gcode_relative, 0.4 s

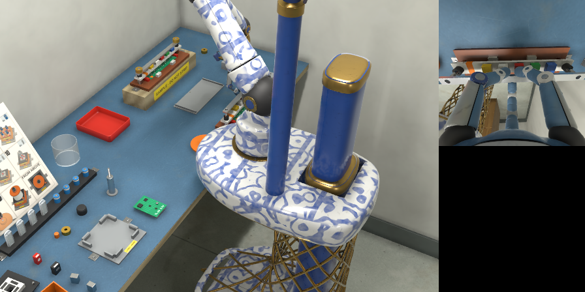R 286 -321 86, -4 -3 -100, -52 -85 4, 16, tips 0 -12 147, 12 7 146, -19 12 147. Base. Camera -479 1219 1275, 37 -67 -64, -87 -48 0

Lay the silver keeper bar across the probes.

G91 G1 X-0.2 Y1.0 Z-5.7 A0.0 B0.0 C0.0 S1.1
